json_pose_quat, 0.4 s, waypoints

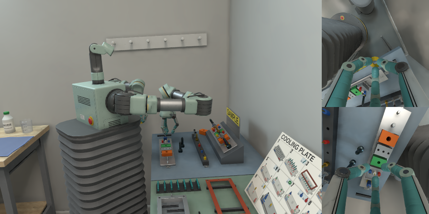R 357 -159 985, 0 0 -100, -65 76 0, 30, tips 0 -22 147, 20 12 147, -20 12 147. L 377 142 988, 0 0 -100, 67 74 0, 14, tips 0 13 147, 14 -8 147, -14 -8 147. Base. Camera -591 -1239 1502, 62 74 -25, 76 -65 -6
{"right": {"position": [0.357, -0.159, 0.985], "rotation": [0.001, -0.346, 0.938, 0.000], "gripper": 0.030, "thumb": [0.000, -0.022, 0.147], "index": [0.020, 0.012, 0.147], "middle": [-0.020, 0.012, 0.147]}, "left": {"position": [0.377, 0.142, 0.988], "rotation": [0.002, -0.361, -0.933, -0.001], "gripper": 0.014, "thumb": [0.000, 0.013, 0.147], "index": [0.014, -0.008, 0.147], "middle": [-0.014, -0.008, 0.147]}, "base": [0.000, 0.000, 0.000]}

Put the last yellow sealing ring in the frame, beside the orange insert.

{"right": {"position": [0.358, -0.159, 0.986], "gripper": 0.029, "thumb": [0.000, -0.021, 0.146], "middle": [-0.019, 0.012, 0.147]}, "left": {"position": [0.377, 0.142, 0.987], "gripper": 0.000, "thumb": [0.000, 0.003, 0.142], "index": [0.001, -0.001, 0.140], "middle": [-0.001, -0.001, 0.141]}, "base": [0.000, 0.000, -0.071]}
